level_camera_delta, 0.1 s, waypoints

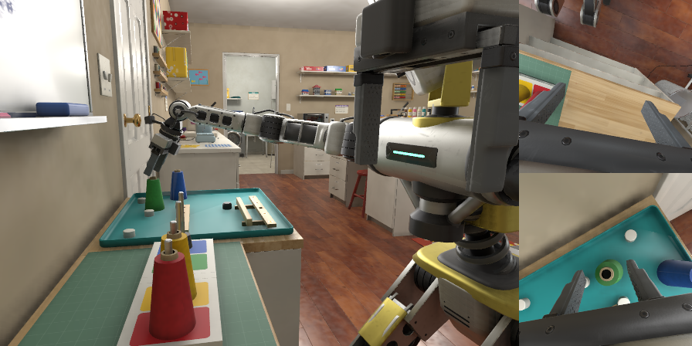R -337 174 1018, -47 88 5, 10 0 99, 60. L 122 36 257, 0 100 0, 31 0 -95, 110. Base. Camera 304, 0 18 98, 100 0 0

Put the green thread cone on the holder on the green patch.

R501518499 L499500500 B500500500
